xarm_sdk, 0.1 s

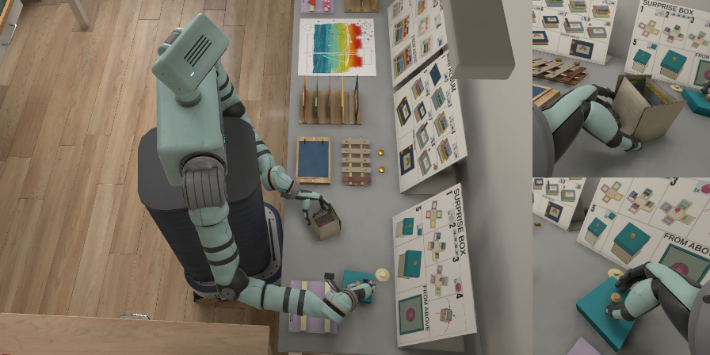R 421 -419 45, 1 50 -87, 100 -3 0, 33, tips 12 16 104, 20 62 105, 6 63 105. L 343 -175 20, 21 -79 -57, -96 -28 4, 47, tips 11 0 104, 18 -90 103, 5 -31 85. Base. Camera 182 -855 1603, 0 48 -88, 99 -11 -6
right.set_servo_cartesian([421.0, -419.5, 44.7, 180.0, -30.0, 88.5])
right.set_gripper_position(350)
right.move_thumb(12.5, 16.4, 104.2)
right.move_index(19.6, 62.0, 105.2)
right.move_middle(5.7, 62.6, 105.1)
left.set_servo_cartesian([343.0, -174.6, 20.4, 176.0, -54.9, -70.2])
left.set_gripper_position(499)
left.move_thumb(11.0, -0.3, 104.2)
left.move_index(17.7, -89.6, 102.8)
left.move_middle(5.0, -31.0, 85.1)
base.move(0.0, 0.0, 0.0)

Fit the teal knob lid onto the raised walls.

right.set_servo_cartesian([421.0, -419.8, 38.8, 180.0, -29.9, 88.4])
right.set_gripper_position(354)
right.move_thumb(12.6, 16.2, 104.2)
right.move_index(19.6, 62.0, 105.1)
right.move_middle(5.7, 62.7, 105.1)
left.set_servo_cartesian([343.2, -174.6, 20.0, 176.1, -54.9, -70.4])
left.set_gripper_position(343)
left.move_thumb(10.0, -13.9, 104.4)
left.move_index(17.5, -81.1, 105.2)
left.move_middle(5.0, -31.6, 85.2)
